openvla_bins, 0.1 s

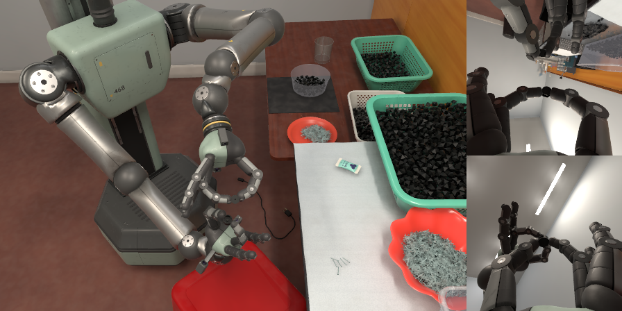R -10 132 755, 10 -46 -88, 77 60 -23, 14, tips 0 -17 144, 23 79 144, 0 14 147, -23 79 144. L 1 87 707, 21 88 -42, 97 -15 18, 10, tips 0 18 129, 23 -91 138, 0 -10 131, -23 -91 138. Camera 813, -6 -70 -72

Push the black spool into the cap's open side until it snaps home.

128 128 128 128 128 128 0 128 127 128 128 128 128 128 127 127 128 128 128 126 133 126 128 128 128 0 128 128 128 128 128 128 128 128 128 128 128 128
